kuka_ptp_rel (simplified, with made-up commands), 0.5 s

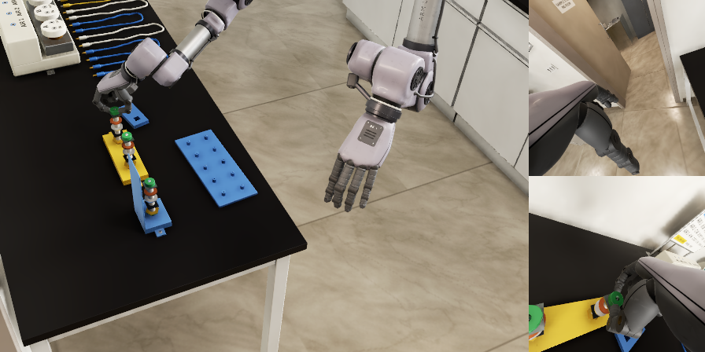R joints -10 12 83 -25 -64 85, 352 -454 126, 0 1 -100, 30 -95 -1, 11, tips 15 27 108, 22 61 110, 5 46 62, -12 43 56, -28 41 50. L joints 13 7 122 7 -98 4, 494 296 420, 0 0 -100, -100 0 0, 96, tips 15 12 123, 26 -105 124, 5 -106 125, -16 -106 122, -40 -102 103. Torso joints 718. Base. Camera 1338 602 1285, -62 -36 -70, -55 84 5

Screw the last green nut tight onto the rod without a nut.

R: PTP_REL {A1 18.04, A2 -1.52, A3 -17.61, A4 10.32, A5 -31.12, A6 44.92}
R: GRIP(0.0)
R: SET_thumb({thumb_x -0.8, thumb_y -3.1, thumb_z 0.8})
R: SET_index({index_x 0.5, index_y 3.0, index_z 2.2})
L: PTP_REL {A1 -0.03, A2 0.06, A3 0.04, A4 0.04, A5 -0.02, A6 0.03}
